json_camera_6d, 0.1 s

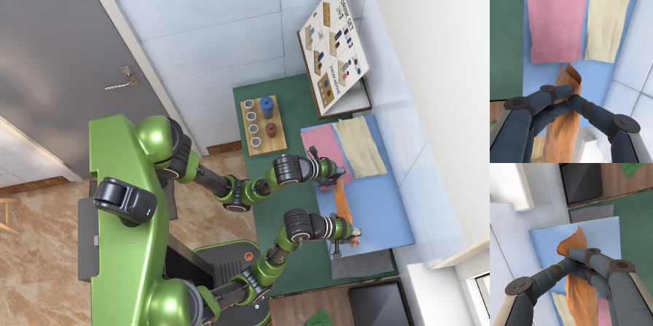R 321 228 1296, 52 32 79, -86 23 46, 0, tips 0 -3 141, 12 6 145, -12 6 144. L 293 51 1378, 50 25 83, 84 -39 -39, 0, tips 0 5 141, 12 -8 144, -12 -7 144. Base. Camera 1825, -13 -38 -91
{"right": {"position": [0.321, 0.228, 1.296], "rotation": [0.035, 0.918, -0.395, -0.856, 0.232, 0.463], "gripper": 0.000, "thumb": [0.000, -0.003, 0.141], "index": [0.012, 0.006, 0.145], "middle": [-0.012, 0.006, 0.144]}, "left": {"position": [0.293, 0.051, 1.378], "rotation": [-0.227, -0.885, 0.406, 0.836, -0.391, -0.385], "gripper": 0.000, "thumb": [0.000, 0.005, 0.141], "index": [0.012, -0.008, 0.144], "middle": [-0.012, -0.007, 0.144]}, "base": [0.000, 0.000, 0.000]}

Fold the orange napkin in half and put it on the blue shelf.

{"right": {"position": [0.385, 0.217, 1.296], "rotation": [0.039, 0.918, -0.394, -0.763, 0.282, 0.581], "gripper": 0.000, "thumb": [0.000, 0.013, 0.132], "index": [0.012, -0.009, 0.137], "middle": [-0.012, -0.008, 0.137]}, "left": {"position": [0.356, 0.039, 1.377], "rotation": [-0.227, -0.884, 0.408, 0.745, -0.427, -0.512], "gripper": 0.000, "thumb": [0.000, -0.009, 0.133], "index": [0.012, 0.006, 0.138], "middle": [-0.012, 0.006, 0.138]}, "base": [0.000, 0.000, 0.000]}
